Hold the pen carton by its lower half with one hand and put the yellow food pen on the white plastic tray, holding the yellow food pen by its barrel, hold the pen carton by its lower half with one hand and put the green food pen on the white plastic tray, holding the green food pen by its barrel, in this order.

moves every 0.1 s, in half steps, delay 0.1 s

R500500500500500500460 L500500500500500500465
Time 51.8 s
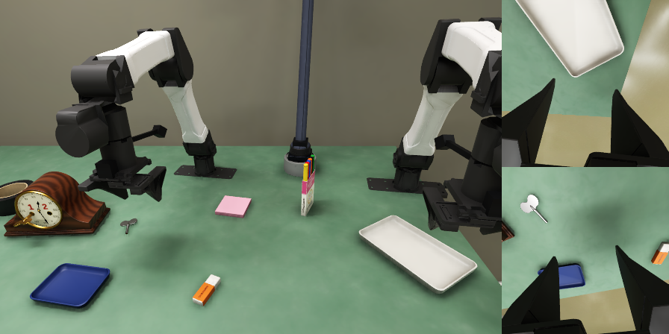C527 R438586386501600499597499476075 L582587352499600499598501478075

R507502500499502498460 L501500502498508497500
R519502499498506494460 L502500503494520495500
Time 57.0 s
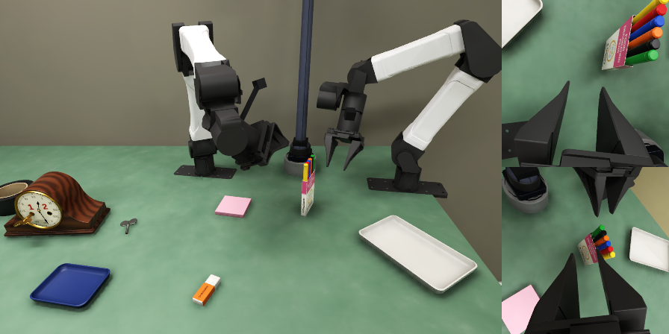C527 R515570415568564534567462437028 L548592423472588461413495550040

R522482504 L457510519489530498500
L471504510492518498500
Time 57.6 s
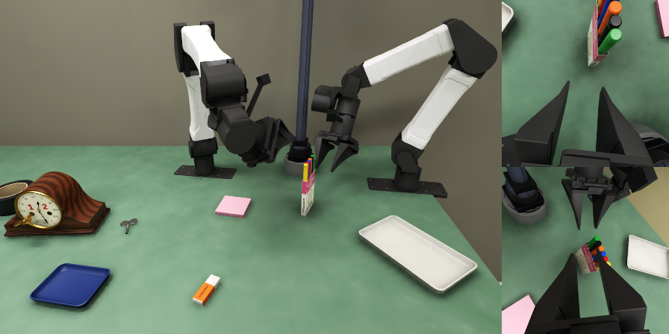C527 R518568416570561536566462435028 L542594426469587461422500562040

L453524498510494510500
L434542492512488511500
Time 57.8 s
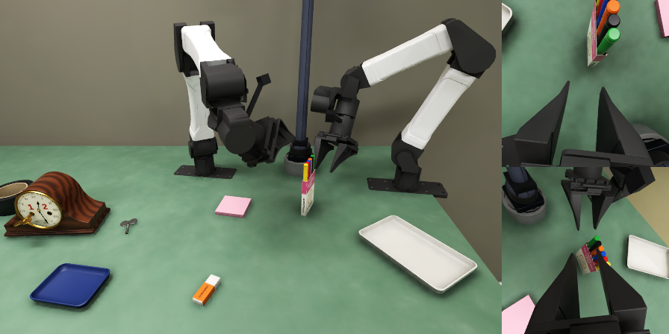C527 R518568416570561536566462435028 L541595425470587460421500562040

L424558484515484512500
L433560476511478509500
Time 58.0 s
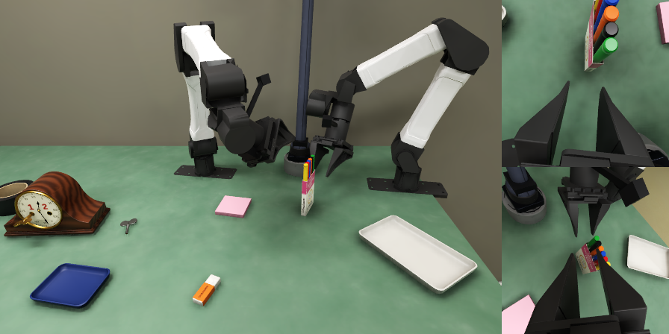C527 R518568416570561536566463435028 L538598424471587460418499558040

L450556469507476510500
L466544472503478508500
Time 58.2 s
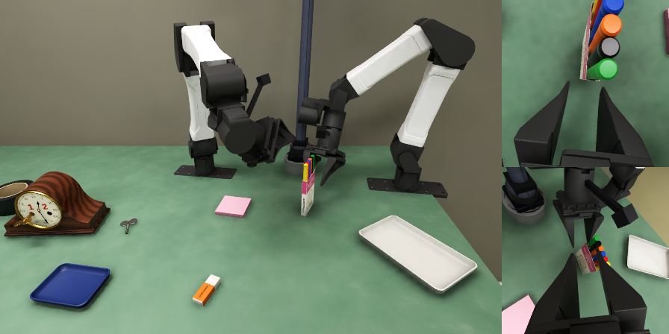C527 R518568416570561536566462435028 L535602422473588461416498554040

L477532477502482506500
L484520484
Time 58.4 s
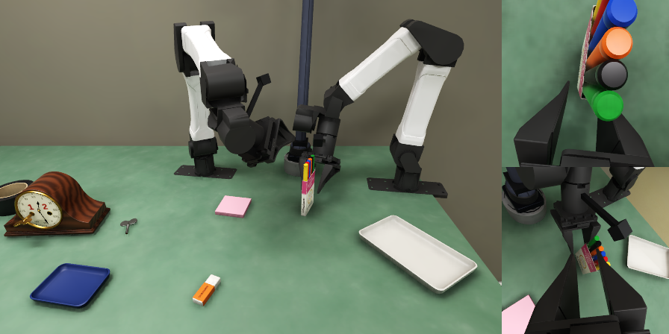C527 R518568416570561536566462435028 L532607419475588459413498549040

hold
L492502496501496504500
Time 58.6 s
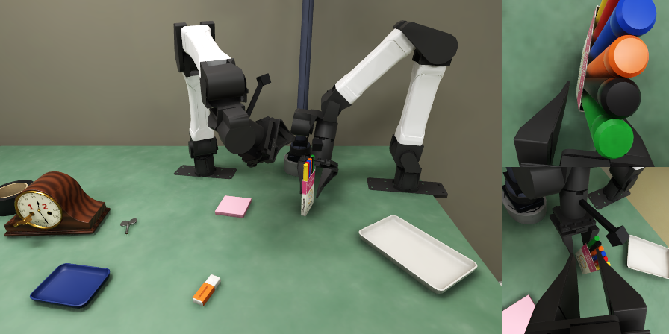C527 R518568416570561536566462435028 L531609418476588459411497546040

hold
hold
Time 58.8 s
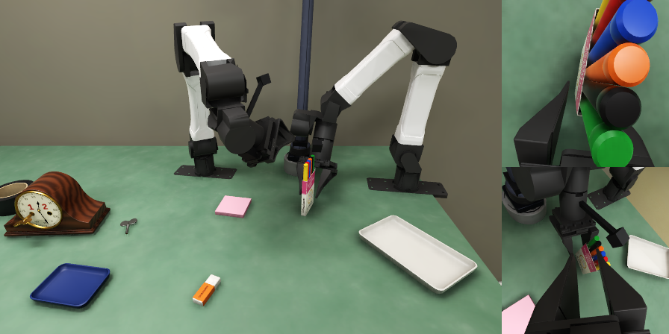C527 R518568416570561536566462435028 L531609417476588459411497546040

L501502497
L504504495499500503500
hold
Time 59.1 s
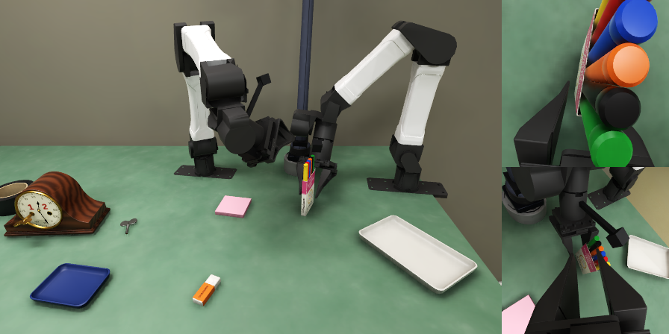C527 R518568416570561536566462435028 L531609417475588459411497546040

hold
L497498499499502503500
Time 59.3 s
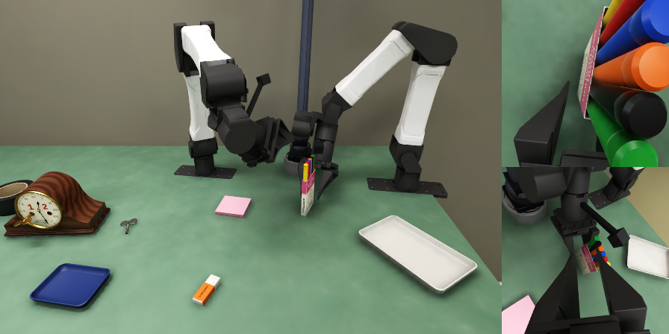C527 R518568416570561536566462435028 L532610417476588459411497545040

hold
hold
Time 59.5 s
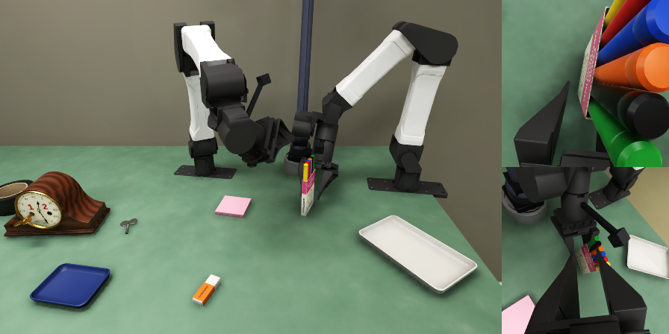C527 R518568416570561536566462435028 L532609417475588459411496545040

L497498499498502501469
hold
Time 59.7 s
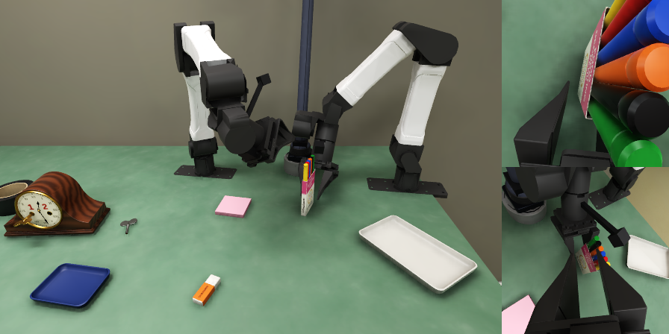C527 R518568416570561536566462435028 L532609417475588459411496545039

hold
hold
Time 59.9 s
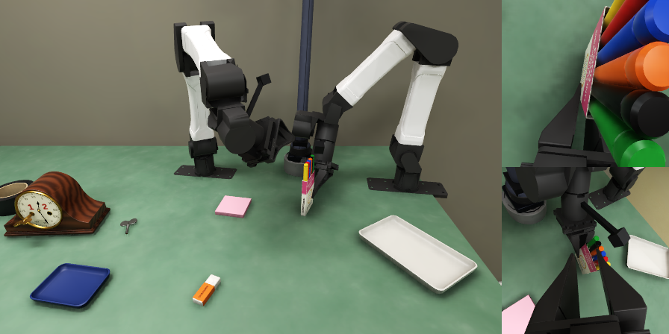C527 R518568416570561536566462435028 L532609417475588459411496546011

R504496499 L501496497497502499500
R512498497506508498500 L522490497492510491497
R522500493509512499500 L548482499483518482500
